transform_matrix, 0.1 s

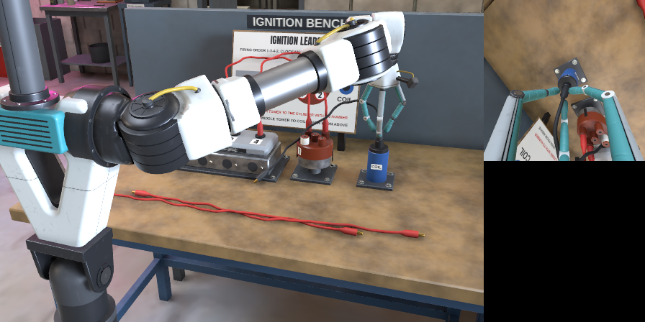R 714 -489 159, 17 1 -98, -55 83 -9, 22, tips 0 -18 198, 15 9 198, -15 9 198. Base. Camera -615 -610 699, 84 34 -43, 36 -93 -4
matrix: -0.818 -0.549 0.174 0.714 -0.555 0.831 0.011 -0.489 -0.151 -0.088 -0.985 0.159; gripper: 0.022; thumb: 0.000 -0.018 0.198; index: 0.015 0.009 0.198; middle: -0.015 0.009 0.198
base: 0.000 0.000 0.000

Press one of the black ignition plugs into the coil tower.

matrix: -0.818 -0.548 0.174 0.714 -0.555 0.832 0.011 -0.489 -0.150 -0.088 -0.985 0.156; gripper: 0.020; thumb: 0.000 -0.018 0.199; index: 0.014 0.009 0.198; middle: -0.014 0.009 0.199
